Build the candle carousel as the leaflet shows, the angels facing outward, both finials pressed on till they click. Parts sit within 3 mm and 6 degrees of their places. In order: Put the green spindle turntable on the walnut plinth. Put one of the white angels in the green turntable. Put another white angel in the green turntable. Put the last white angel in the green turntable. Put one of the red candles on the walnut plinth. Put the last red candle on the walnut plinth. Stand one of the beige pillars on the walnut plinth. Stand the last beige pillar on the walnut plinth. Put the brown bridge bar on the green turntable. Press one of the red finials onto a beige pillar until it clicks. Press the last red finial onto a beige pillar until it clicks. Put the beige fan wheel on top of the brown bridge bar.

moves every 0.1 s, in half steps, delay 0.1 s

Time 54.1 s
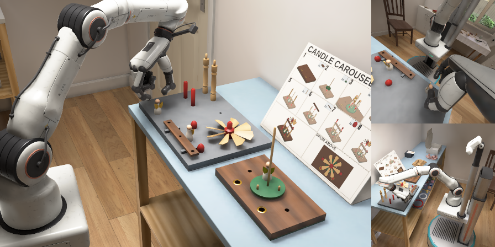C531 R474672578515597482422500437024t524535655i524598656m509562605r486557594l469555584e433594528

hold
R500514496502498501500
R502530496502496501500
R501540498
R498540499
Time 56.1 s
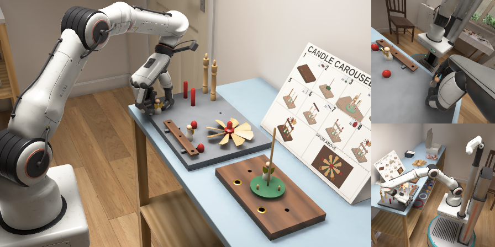C531 R474686578514597483423500436011t524543655i525587657m509562605r486557594l469555584e434596530

Rt500504500i500495500
Rt500499500i500499500
Rt500501499i500498499m499500499r500500499
Rt501504498i501496498m500500495r500500496l501501497
Rt501506497i501495497l501501496
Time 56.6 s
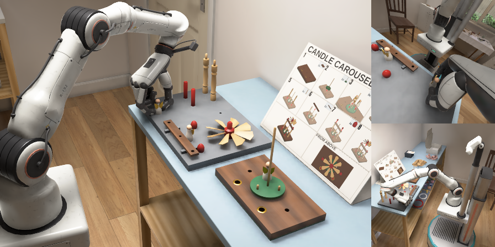C531 R474686578514597483423500436008t524544655i525584657m509562604r486557593l470556583e434596530

Rt501505498m500500495r500500496
Rt500506498i501494497m500500496r500500496l501501497
Ri501494498m500500496r500500496l501501497
Rm500500496r500501496l500501497
Rm500500496r500501496l500501497
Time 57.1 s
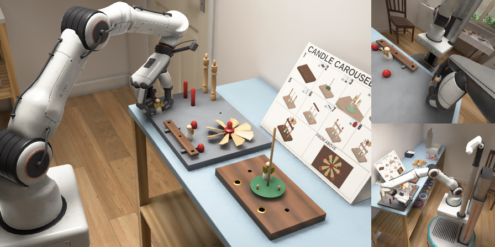C531 R474686578514597483423500436007t524545654i526584656m509562596r486557586l470558578e434596530

Rm500500496r499501496l500501497
R498494499t501506498m500500496r499501496l500501497
R498484499
R499468497m500501497r500502498l500501498
R499454497
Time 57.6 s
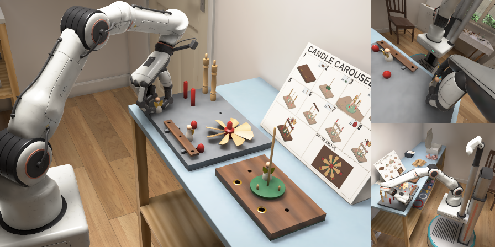C531 R474683578514597483424500436007t525545654i526584656m509563590r486559581l469559573e434595529

R499456497
R499478497m500501500r499502498
R499496497498500499500
hold
hold
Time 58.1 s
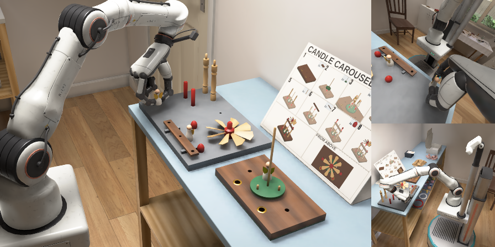C531 R474677578515597483424500435008t525545654i526584656m509564589r485561579l469560572e433594529

R500480496
R501466487500498500500
R508468462500490500500
R513480436497480501500
R519490414497472501500
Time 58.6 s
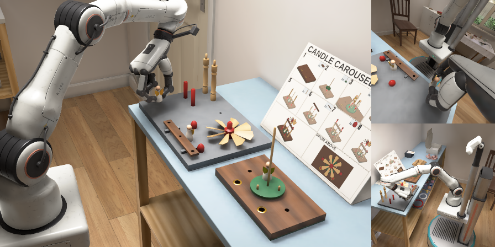C531 R476672571516597484429500430008t525545654i526584656m509564589r485561579l469560572e431589523

R521498400497468501500
R525500395497466501500
R527500396496466500500
R531500398496466500500
R534500399496466500500
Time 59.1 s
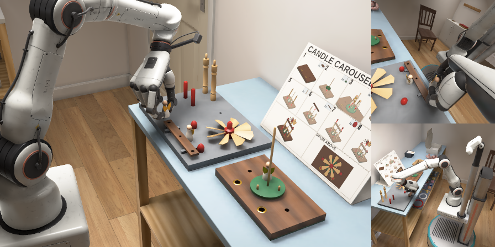C531 R484672544520597489456499410008t525545654i526584656m509564589r485561579l469560572e423576505

R538500401496466500500
R541502402494466499500
R547502405494466499500
R552500407496464500500
R557500412496464498500
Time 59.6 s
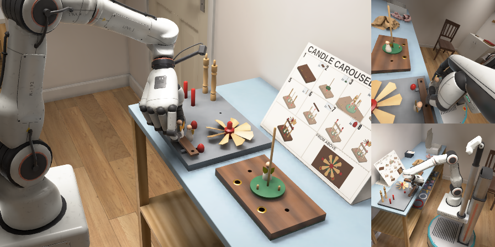C531 R496673518522597495488497401008t525545654i526584656m509564589r485561579l469560572e414570489

R560500415495466498500
R565500418495466498500
R568502421496466498500
R571502424497466497500
R577500427495466496500
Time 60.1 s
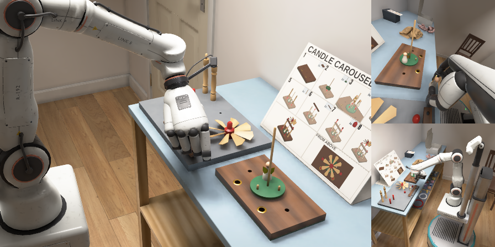C531 R515674497523597501521495402008t525545654i526584656m509564589r485561579l469560572e409568480

R577500431495466496500
R578502434497466497500
R576500438498468495500
R571500444498470495500
R561504457498476495500
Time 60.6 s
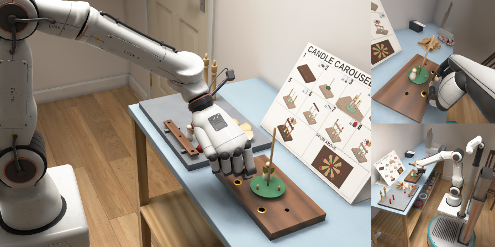C531 R536674480523597506551494414008t525545654i526584656m509564589r485561579l469560572e412568477

R550508472498482495500
R535512490
R522512501
R509508504
R504502502499500497500
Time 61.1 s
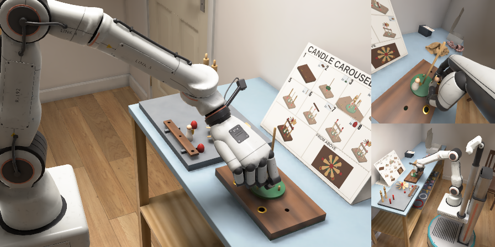C531 R545677477524597507557492419008t525545654i526584656m509564589r485561579l469560572e418569478

R500498500
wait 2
R498500499
hold
R498502499
R498504499
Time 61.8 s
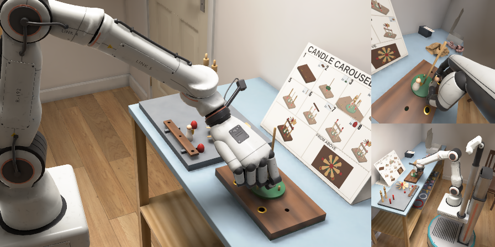C531 R545677477524597507557492419008t525545654i526584656m509564589r485561579l469560572e418569478

R498504499
R498504499
R498506499
R498506499
R498506499
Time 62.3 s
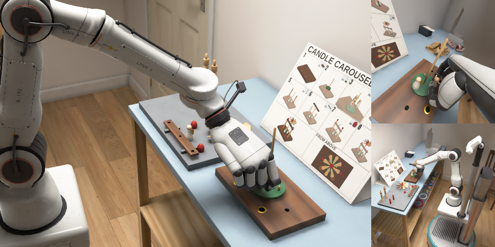C531 R545679477524597507557492419008t525545654i526584656m509564589r485561579l469560572e419569478

hold
hold
hold
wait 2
R499498502
hold
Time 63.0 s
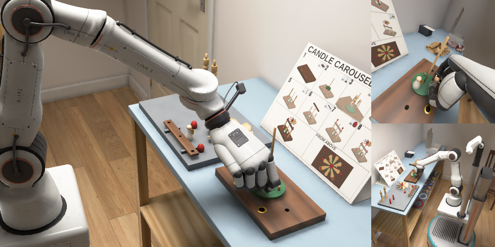C531 R545680478524597507557492419008t525545654i526584656m509564589r485561579l469560572e419569478

hold
hold
R498504499500496500500
R498510499500492500500
R499510497
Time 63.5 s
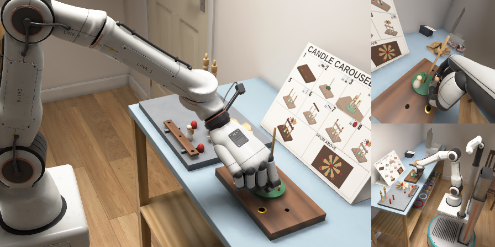C531 R545681478524597508560492420008t525545654i526584656m509564589r485561579l469560572e419569478

R499508497
R498504499
hold
hold
Rt500503499i500497498
R500500500t500501500i500499500
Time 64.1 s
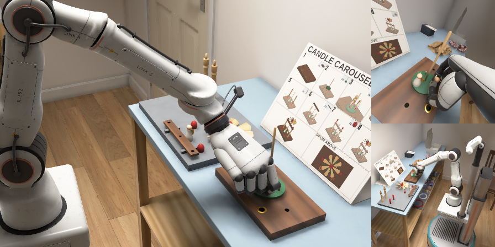C531 R545682477524597508560492421008t525545654i526584656m509564589r485561579l469560572e419569478

Rt500499500i500501500
Rt500498500i500502500
R498498499t500498500i500502500
Rt500497500i500503500
Rt500492500i499509499m500498506r500498505l501497503
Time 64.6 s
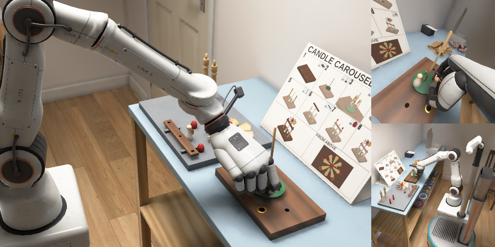C531 R545682478524597508560492421011t524543654i525586657m509564589r485561579l469560572e420569478

Rt500494500i499509499m500499508l500498504
Ri499507500m500500508r500498510l501497508
Rt499500500m500500508l501499505
Rm500499507r500500505
Rm500499505r500500503l501500502
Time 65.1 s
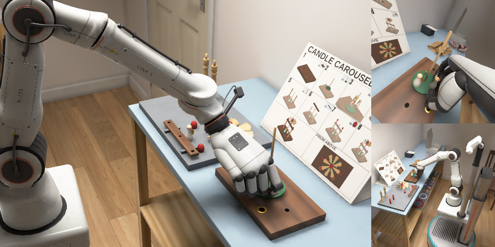C531 R545682477524597508560492421022t524536654i524596656m509563601r486558590l469556580e420569478

Rm500500503r500500503l500500502
Rl500500502
Rr500499502l500500502
hold
Rl501499501
Rt501505500i500495500l501499501
hold
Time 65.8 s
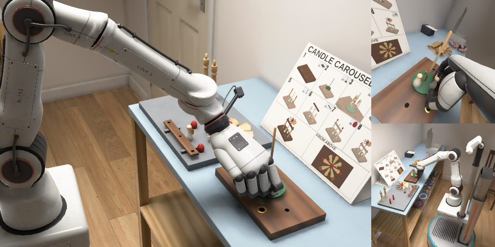C531 R545682478524597508560492421020t524538654i524595656m509562605r486557594l470555584e420569478

Ri501495500
Rt500502500i501495500
Ri501495500
Rt500502500i500495500
Rt500503500i500495500
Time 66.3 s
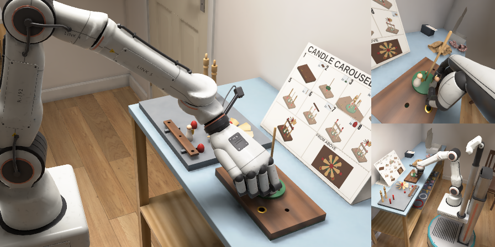C531 R545682478524597508560492421011t524543654i525587657m509562605r486557594l470555585e420569478

Rt500503500i500495500
Rt500504500i500498500
Rt500501499i500498499r500500499
Rt501503498i501496497m500500497r500501496l500501497
Rt500504498i501494497m500499495r500500496l501501496
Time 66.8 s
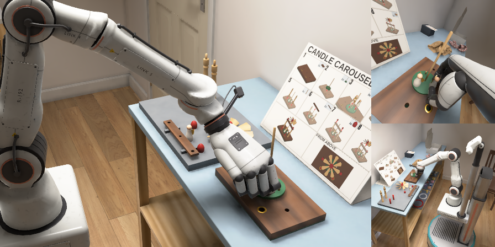C531 R545682478524597508560492421008t525545654i525584656m509562604r486557593l470555584e420569478

Rr500500496
Rt500506498i501494498m500500495r500500496l501501496
Rm500500495r500500496
Rm500500496r500501496l501501497
Rm500500496r500501496l500501497
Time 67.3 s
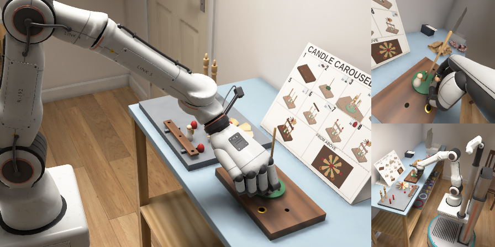C531 R545682478524597508560492421006t524545654i526583656m509562596r486557586l470557578e420569478

R498498499500494500500t501506498m500500496r500501496l500501497
R498498499500482500500m500500496r500501496l500501497
R499498497500482500500m500501496r500501497l500501497
hold
R500498500501498498500m500502498r499502498l500501499
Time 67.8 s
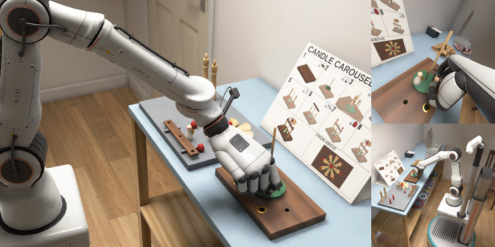C531 R545682477523597510568492427007t525545654i526583656m510563590r486559581l469559573e418569477

hold
hold
Rt500503499i500497499
Rt499500500i500499500m500499500r500499500
Rt500499500i500501500
Rt500498500i500502500
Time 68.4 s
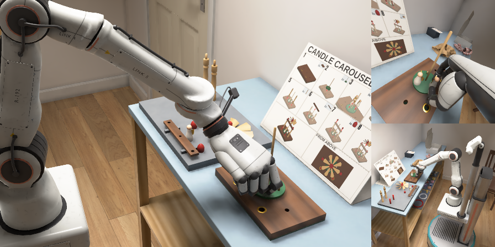C531 R545682478523597510568491427009t524544655i525584657m510564589r486560580l469560572e418569477

Rt501498500i500502500
Rt501497500i500503500
Rt500493500i499510499m500499506r500499505l500499502
Rt499492501i499511500m500498510l501496505
Rt499495500i499508500m499499512r500499504l501497508
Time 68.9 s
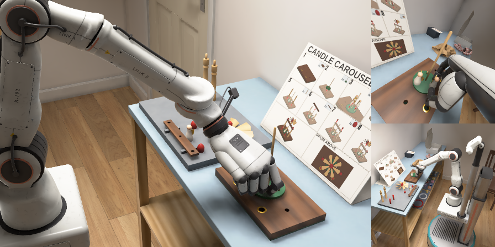C531 R545682478523597510568491427018t525538655i525592656m510562593r486558583l469559574e418569477

Rt499499500m499500509r500499508l501499505
Rl501500503
Rm500500503r500500506l501500502
Rm500500502r500500503l500500502
Rl500500502
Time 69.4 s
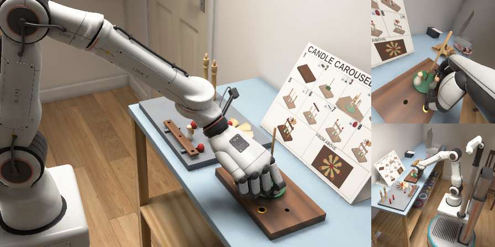C531 R545682478523597510568491427023t524535655i524597657m509561605r486557592l470556581e418569477

Rr500500501l500500502
hold
Rl501499501
R496490498t500499500i500501500l501499501
R495472496
R491450496
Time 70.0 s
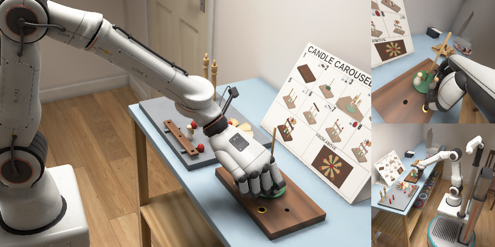C531 R545680477524597510568491427024t524535655i524598657m509562605r486557594l470555584e416569477

R487432499500502500500
R476428514499510502500
R464440536500522504500
R459458552499530506500
R463480554499534506500
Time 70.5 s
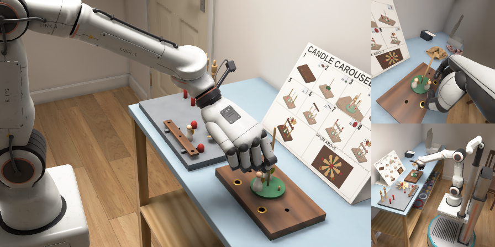C531 R537663484524597507556492418024t524535655i524599657m509562605r486557594l470555584e407567476

R466496551499536506500
R471502546499536508500
R474504543500536509500
R475506541501536507500
R475506541501536507500
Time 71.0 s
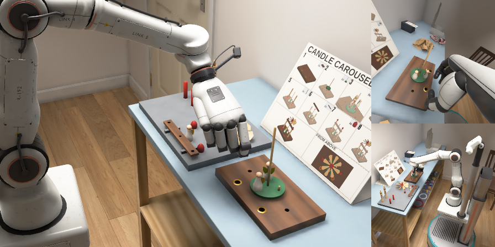C531 R529663496520598499525494403024t524535655i524599657m509562605r486557594l470555584e416569483

R476506540501536507500
R476506540501536507500
R475506541503536508500
R475506541503538508500
R474506539504538506500
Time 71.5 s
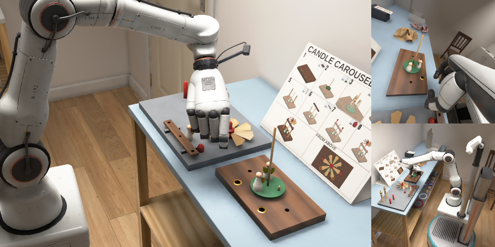C531 R521664507514599494490496401024t524535655i524599657m509562605r486557594l470555584e427573491

R475506537504536506500
R474506539504536506500
R476506540504536506500
R474506539504536506500
R474506539505538504500
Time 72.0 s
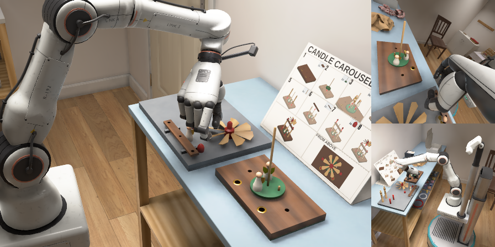C531 R514666518507600494458497409024t524535655i524599657m509562605r486557594l470555584e436579498

R475506537505536504500
R473504536505538504500
R473504536505538504500
R473506536507538503500
R474506539507538503500
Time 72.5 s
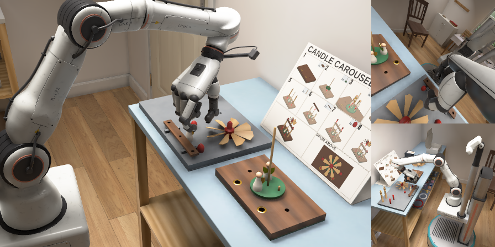C531 R507667529502600496429499430024t524535655i524599657m509562605r486557594l470555584e441583502

R474504534507534503500
R476504533505534502500
R479504528505530502500
R481506522505524502500
R487510514506518501500
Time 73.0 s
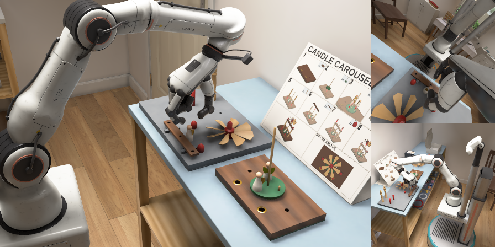C531 R501669539500600500412500453024t524535655i524599657m509562605r486557594l470555584e443584503

R492518507504510500500
R495516502
R497508501
hold
hold
hold
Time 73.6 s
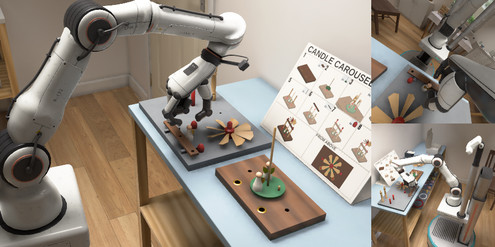C531 R500672540500600501410500457024t524535655i524599657m509562605r486557594l470555584e443584503

hold
hold
R498498495
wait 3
R498506499
R499514497
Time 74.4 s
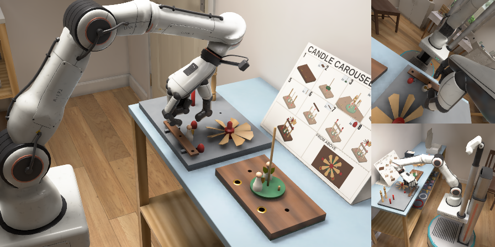C531 R500672540500600502410500457024t524535655i524599657m509562605r486557594l470555584e443584503

R499520497
R497520497
R497516497500500500500
R498512499
R500510500
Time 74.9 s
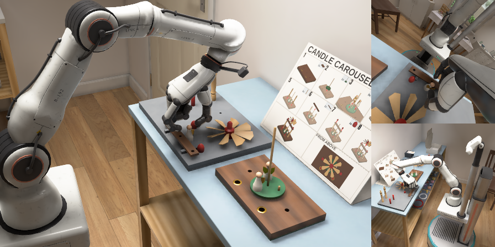C531 R499677540499600501410500457024t524535655i524599657m509562605r486557594l470555584e444585503

R499506497
hold
hold
hold
Rt501504500i500497500
Rt501506500i500495500
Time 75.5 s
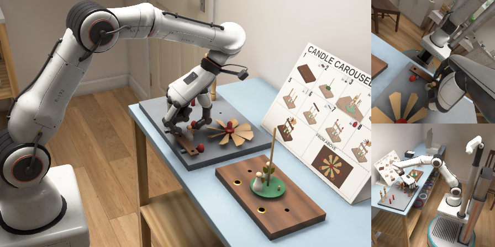C531 R500678540499600501410500457024t524535655i524598657m509562605r486557594l470555584e445585503

Ri500495500
Rt500503500i500495500
Ri501495500
Rt500501500i501495500
Rt500502500i501495500
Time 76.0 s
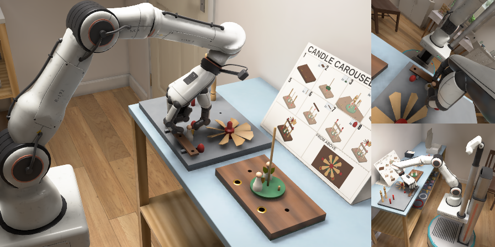C531 R500678540499600501410500457014t524541655i525591657m509561605r486557594l470555584e445585503

Rt500503500i500495500
Rt500504500i500495500
Rt500504500i500494500
Rt500504500i501494500
Rt500504500i501494500
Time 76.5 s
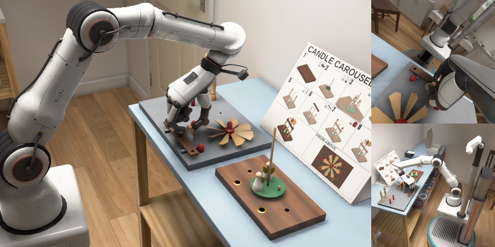C531 R500678540499600501410500457005t525546655i525583657m509561605r486557594l470555584e445585504

Rt500504499i501494499
Rt500500499i500498498
Rt500502498i500496497m500500497r500500497l500501498
Rt501505497i501495496m500499495r500500496l501500496
Rm500500495r500500496l501501496
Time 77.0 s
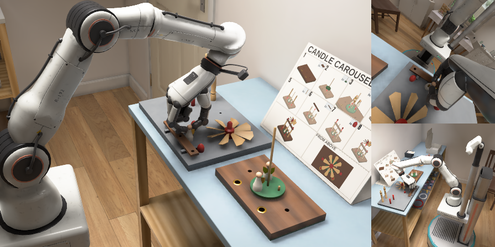C531 R500678540499600501410500457002t524547654i526580656m509561603r486557592l470556583e445585503

Rt501507498i501494498m500500495r500500496l501501496
Rm500500495r500500496l501501496
Rm500500496r500501496
Rm500500496r500501496l500501497
Rm500500496r500501496l500501497
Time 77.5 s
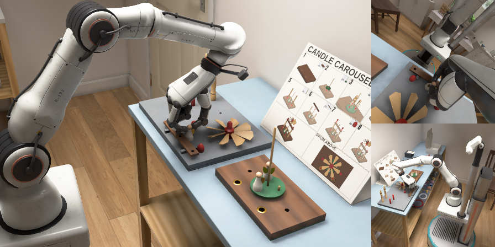C531 R500678540499600501410500457001t525548654i526579657m509561596r486557586l470557577e445585503

R498490499m500500496r499501496l500501497
R498478499
R499460497m500502498r499502498l500501498
R499452497
R499466497
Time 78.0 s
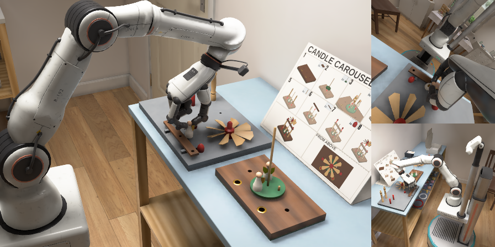C531 R500672540500600502410500457002t525548654i526579657m509563590r486559581l469559573e443584502

Rm500501499r500502498
hold
hold
R496482500
R492468507
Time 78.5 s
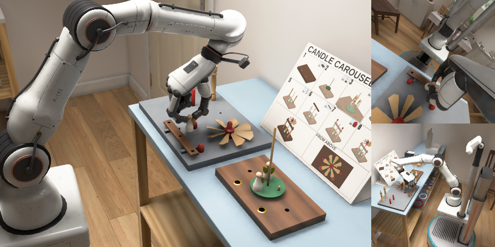C531 R500670540499600501410500457003t525548654i526579657m509564589r486561579l469559572e443584502

R479474528500498500500
R465494550500494500500
R452510568500490500500
R445518578501488498500
R443522579503488499500
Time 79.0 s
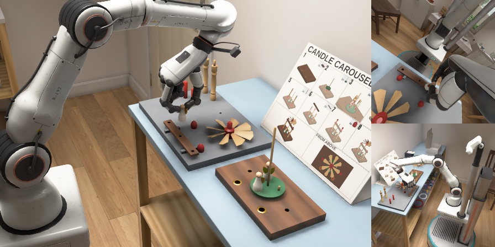C531 R491667552499600501412500452003t525548654i526579657m509564589r486561579l469559572e439584508

R443520579503488499500
R447518575503488499500
R451518570504490500500
R459516556504492500500
R467516544504492500500
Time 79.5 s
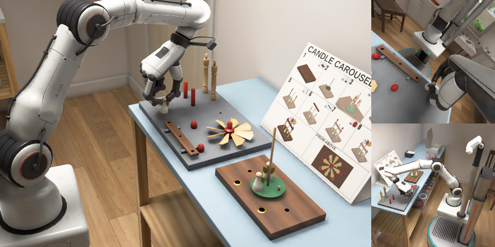C531 R477673573500600501418501443003t525548654i526579657m509564589r486561579l469559572e436588519

R482518525
R492518507
R498510499
R499500497
hold
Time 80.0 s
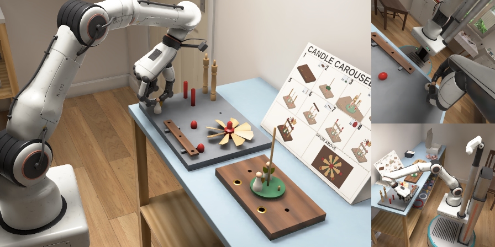C531 R473677578500600503419502441003t525548654i526579657m509564589r486561579l469559572e435589521

hold
R501502498
R501504498
R499506497
R499504497
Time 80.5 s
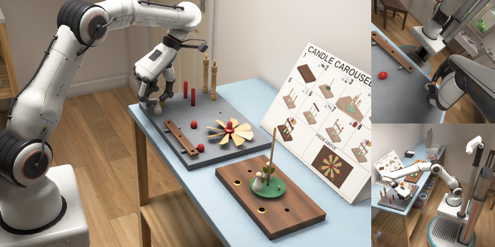C531 R473678579500600503419502441003t525548654i526579657m509564589r486561579l469559572e435589521

hold
hold
Rt501504498i501496498
Rt500501499i500498499
Rt500499500i500501500
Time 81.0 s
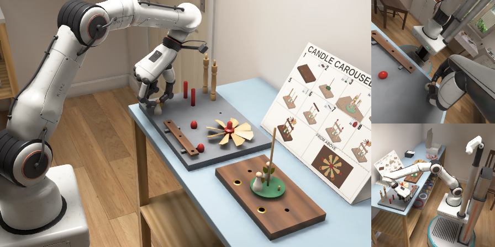C531 R473679579500600503419502441004t525547654i526580657m509564589r486561579l469559572e435589521

Rt500499500
Rt500498500i500502500
Rt500498500i500502500
Rt500494500i499507499m500499502r500499502l500499502
Rt499490500i498513499m500499508
Rt499489502i498514500m500497510r500497508l501497507
Rt499494500m500499510r500498506l501498505
